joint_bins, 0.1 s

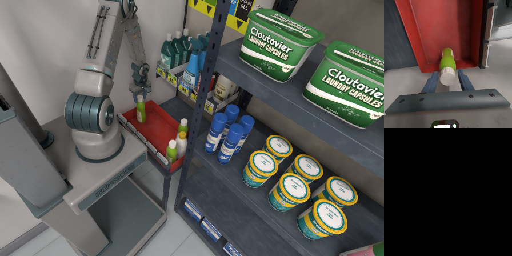R joints -35 51 -5 113 35 15 -85, 454 253 189, 2 10 -99, -99 13 0, 49. Torso joints 599. Base. Camera -126 -469 1000, 58 34 -75, 63 -77 14

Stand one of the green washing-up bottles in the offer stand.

128 128 128 128 128 128 128 20 128 128 128 128
